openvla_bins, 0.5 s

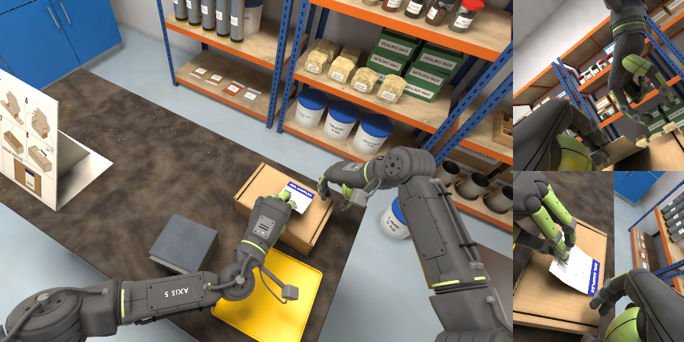R 188 71 686, 1 67 74, -63 -57 52, 31, tips 15 24 125, 24 70 126, 6 70 126, -10 40 66, -21 39 60. L 76 79 673, 37 -23 90, -29 89 35, 0, tips 15 -40 124, 24 -50 125, 6 -52 125, -10 -43 56, -22 -41 51. Base. Camera 702, 7 -59 -81

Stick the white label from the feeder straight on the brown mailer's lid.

89 119 148 128 128 128 83 128 128 128 128 128 128 128 128 128 128 128 128 128 128 128 124 141 136 106 117 134 0 128 128 128 128 128 128 128 128 128 128 128 128 128 128 128 128 128 128
